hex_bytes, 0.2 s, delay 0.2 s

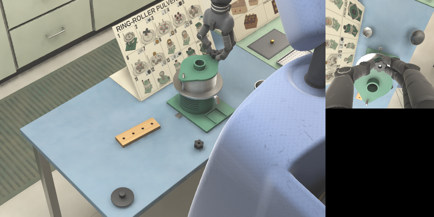R 202 1149 1419, 0 100 0, 84 0 -54, 19, tips 0 -23 176, 15 15 177, -15 23 178. Base. Camera 1360, 1 71 70, 100 -1 0

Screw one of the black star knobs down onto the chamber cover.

80680D80281480AC88F80800800800800800800800800800800800800
